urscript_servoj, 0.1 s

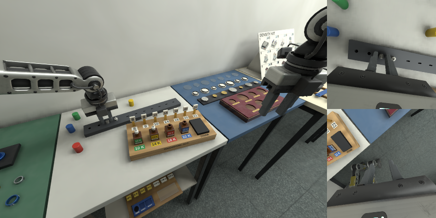R joints 127 66 -115 108 -74 94 39, 400 -322 1002, 0 0 -100, 0 -100 0, 40. L joints 104 36 -120 88 -91 65 76, 538 220 858, 20 9 -97, 42 -91 0, 21. Torso joints 356. Base. Camera 126 -3 1240, 78 -3 -63, -4 -100 0
servoj([2.2132, 1.1526, -2.0141, 1.8810, -1.2917, 1.6418, 0.6778]) # right
rq_move(162) # right
servoj([1.8165, 0.6324, -2.1001, 1.5390, -1.5809, 1.1373, 1.3323]) # left
rq_move(205) # left
set_torso([0.356])
set_base([0.000, 0.000, 0.0000])

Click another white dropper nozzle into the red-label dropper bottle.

servoj([1.8082, 0.6306, -2.1026, 1.5369, -1.5879, 1.1291, 1.3356]) # left
set_base([0.000, 0.000, 0.0001])
